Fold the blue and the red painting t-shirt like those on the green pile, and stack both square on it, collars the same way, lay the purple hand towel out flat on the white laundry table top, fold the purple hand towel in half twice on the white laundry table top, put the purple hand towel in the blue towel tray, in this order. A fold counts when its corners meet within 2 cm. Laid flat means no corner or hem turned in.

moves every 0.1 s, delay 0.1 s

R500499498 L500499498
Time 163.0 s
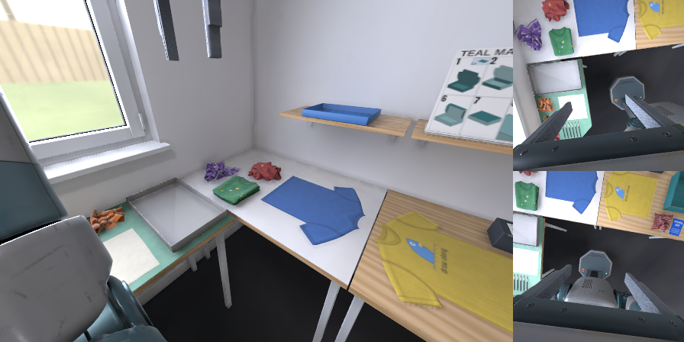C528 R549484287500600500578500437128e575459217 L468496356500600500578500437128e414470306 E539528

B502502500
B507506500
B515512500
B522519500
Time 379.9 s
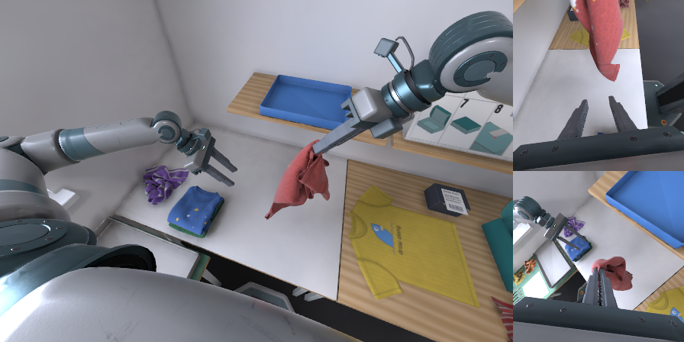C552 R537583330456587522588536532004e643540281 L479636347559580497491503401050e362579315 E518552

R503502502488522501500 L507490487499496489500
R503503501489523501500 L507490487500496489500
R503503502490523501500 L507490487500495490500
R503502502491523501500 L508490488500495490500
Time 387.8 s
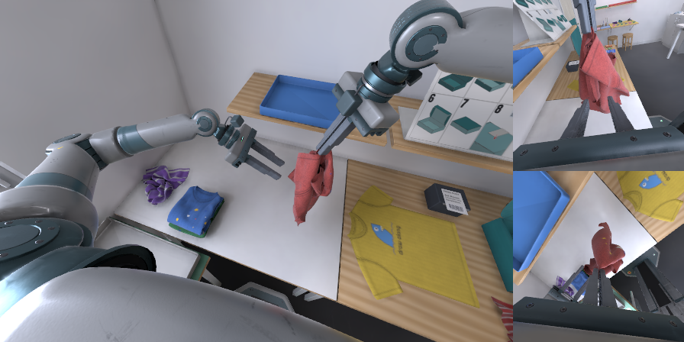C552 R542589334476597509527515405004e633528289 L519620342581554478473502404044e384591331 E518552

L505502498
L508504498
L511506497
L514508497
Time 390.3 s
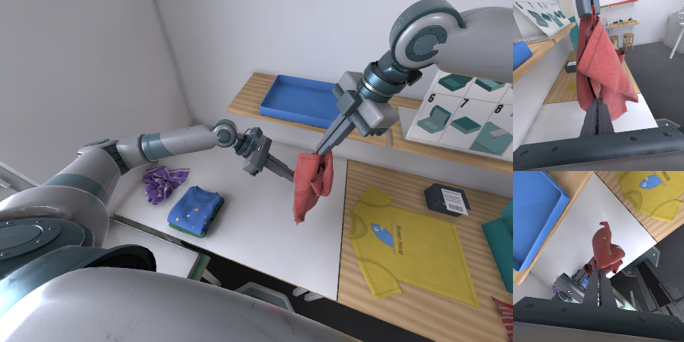C552 R542589334476597509527515405004e633528289 L532628340582554479473503404003e395599334 E518552

hold
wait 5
R500500498 L495498500
R501501498 L490496502500500501500
R501503498 L483493504500501503500
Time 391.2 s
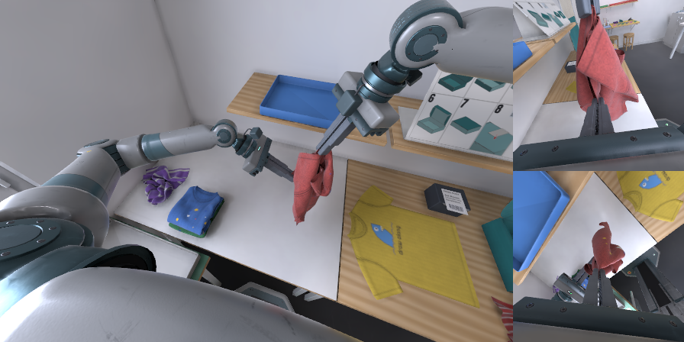C552 R542589334476597509527515405004e633528289 L532628340582554479473503404003e394599334 E518552

R501504498 L478491505500501504500
R501506498 L473488507501502505500
R501507498 L469484508501502506500e483477501
R501509498 L469479508501502506500e484474502
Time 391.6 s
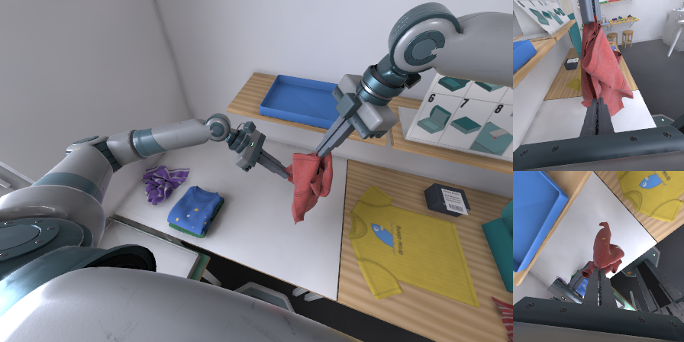C552 R542590334476597509527515405004e634529289 L525625342579557478472502404003e390595333 E518552

R501509498 L471474507501502507500
R502510498 L477470504500502506500
R502510498e501505500 L483466502
R502510498e501504500 L488464499500501502500
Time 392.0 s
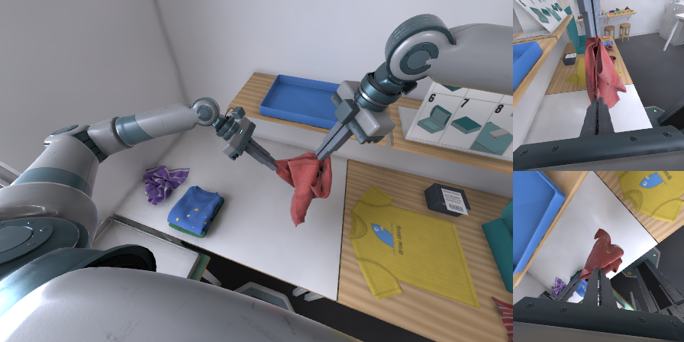C552 R542593334476597509527515405004e634531289 L515617345575563477470501405003e385586334 E518552

R502509498 L492464497
R501507498 L494466496
R501506498 L496471495
R501504498 L498475495
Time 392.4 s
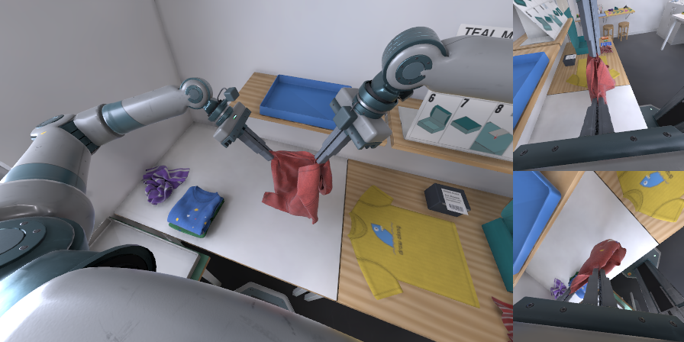C552 R543597333476597509527515405004e635532289 L511606345573564477469500405003e383579335 E518552

R501503499 L499481495
L499487497
hold
L500497498
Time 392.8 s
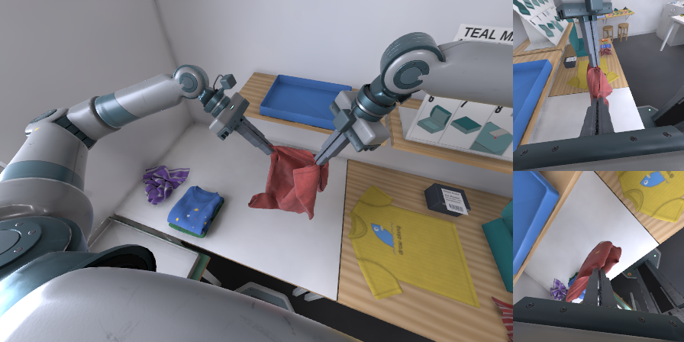C552 R543598333476597509527515405004e635533289 L511599344573564477469500405003e382576336 E518552

hold
hold
R501500498500500500540
R501500498500500500540
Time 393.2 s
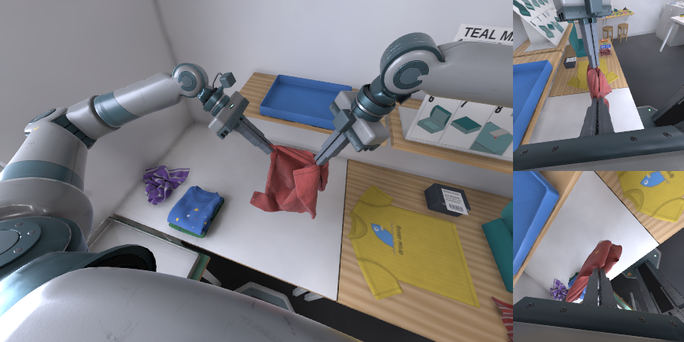C552 R543598334476597509527515405004e635533289 L510599344573564477469500405003e382576336 E518552

R501499498500500500531
hold
hold
hold
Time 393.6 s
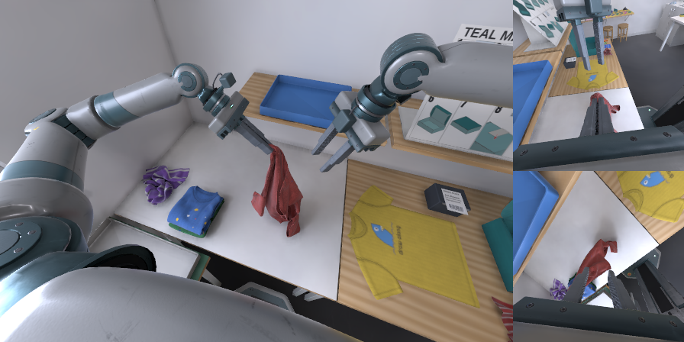C552 R543598333476597509527515405045e635533289 L510599344573564477469500405003e382576336 E518552

hold
hold
hold
hold
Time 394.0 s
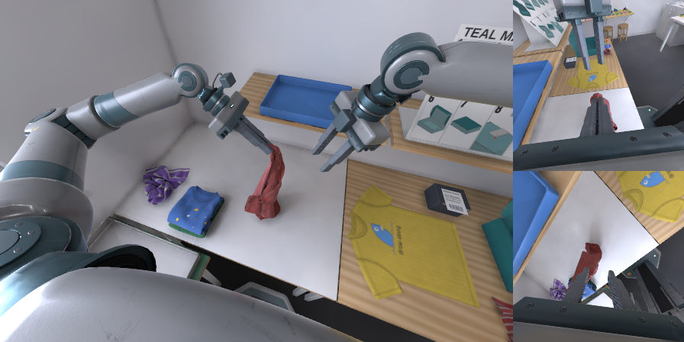C552 R543598333476597509527515405045e635533289 L510599344573564477469500405003e382576336 E518552

hold
hold
R502499497501498500500 L500498499500500501500
R503497497501496500500 L500497499
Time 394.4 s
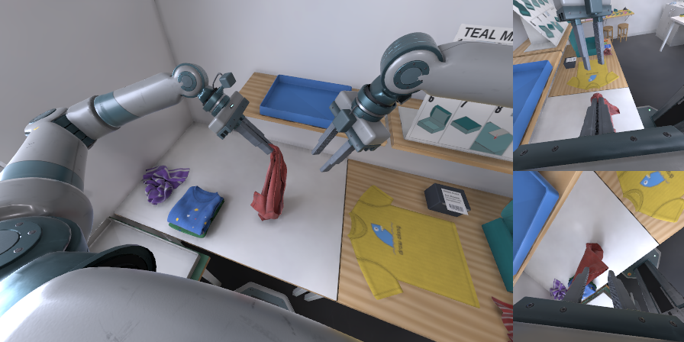C552 R543598333476597509527515405045e635533289 L510599344573564477469500405003e382576336 E518552

R505496496502495501500 L500496499
R506496496502494501500 L499495498
R507496495503494501500 L499495498
R507496495503493501500 L499495498
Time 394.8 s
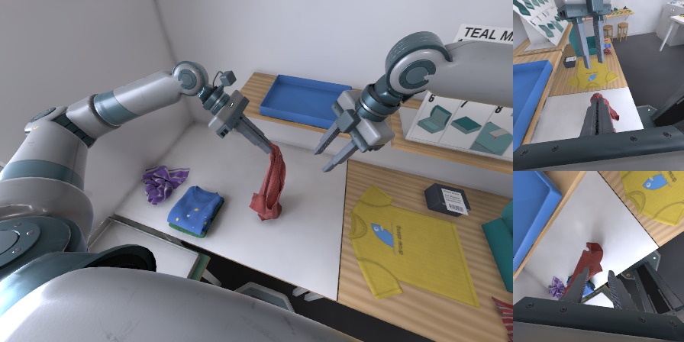C552 R544597333475596509532517407045e637533287 L510598344573565476469500405003e383576336 E518552

R507496495503493501500 L499495499500500501500
R507496495503492501500 L499494499
R508496494503491501500 L498494499501500501500
R508496494503490501500 L498494498501501501500
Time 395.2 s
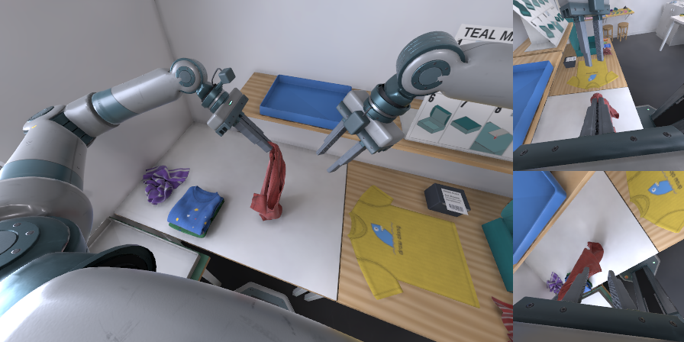C552 R546596332473596510539521410045e640534285 L510596344572565477469500405003e382575336 E518552

R508495494504490501500 L498494498
R509495494504489501500 L498493498500500501500
R509496493504488501500 L499492499500500501500
R510496493505487501500 L498492499
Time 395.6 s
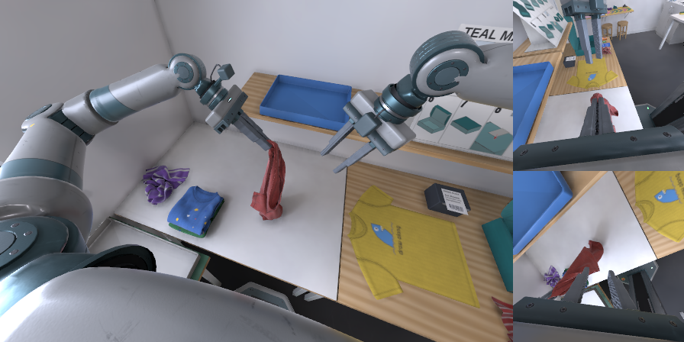C552 R549595330471595511549525416045e643535281 L509595344572566477469500405003e382574336 E518552

R510496493505487501500 L498491499500500502500
R509496493506486501500 L498491498
R509497493506485501500 L498490498501500502500
R508498493506484501500 L498490498
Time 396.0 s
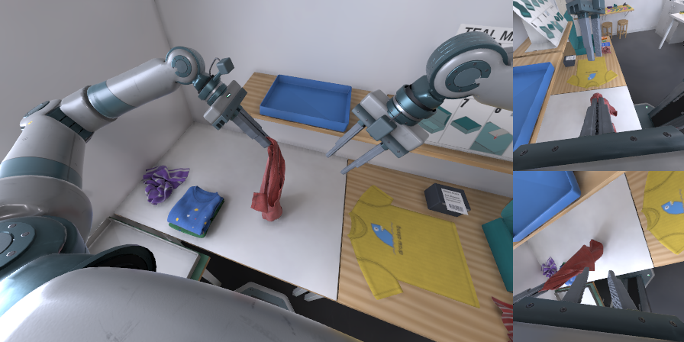C552 R552594328468594512561530426045e646537276 L508592344570567477469500405003e383572337 E518552

R508499494507483501500 L497489499501501502500
R507499494508482501500 L497489499
R507501494510482500500 L497489499501500502500
R508503494511482500500e511508483 L498488498501500502500
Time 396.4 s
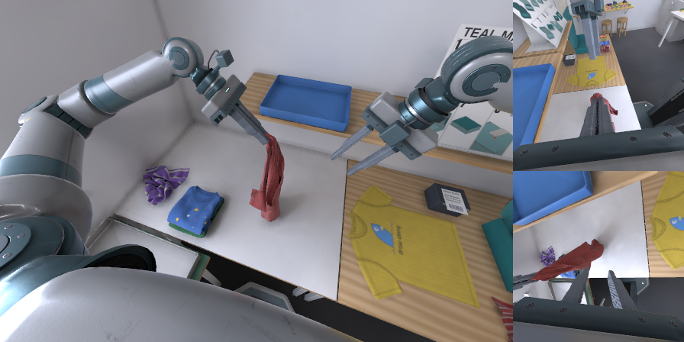C552 R555594327464592513573536442045e650540272 L507589344569569477469500405003e383570338 E518552

R507504495512482500500 L498487497501500502500
R507506495513481501500 L498487497
R507509494513481501500 L498487498500500502500
R507510494513480501500 L497487498500500502500
